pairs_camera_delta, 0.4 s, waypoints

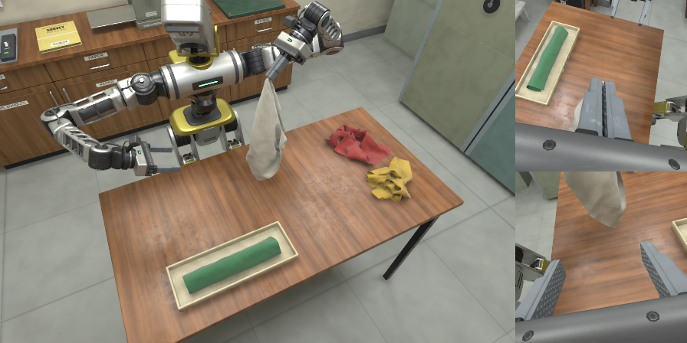R -273 -41 1034, 82 -1 57, 42 70 -59, 79. L 41 -288 964, -62 77 17, -53 -57 63, 2. Base. Camera 1845, 1 -65 -76

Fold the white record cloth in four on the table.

L: position x=+0 y=+0 z=+0 grip=-2 | base forward=+0 left=+0 turn_left=+0.0
